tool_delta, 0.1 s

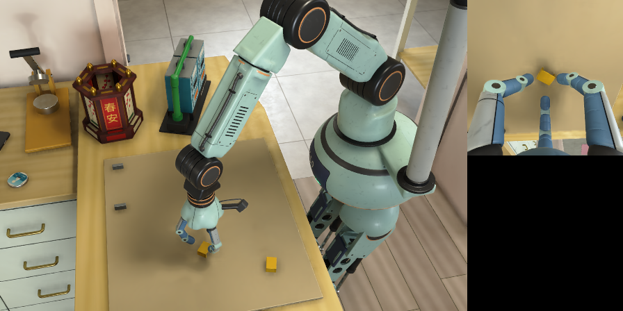R -64 985 715, 1 100 2, -43 2 -90, 44, tips 0 -30 147, 26 15 147, -26 15 147. Base. Camera 1046, 0 70 71, 100 -1 0

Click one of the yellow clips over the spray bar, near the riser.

R501501503499500499499t500500500i500500500m500500500 B500500500
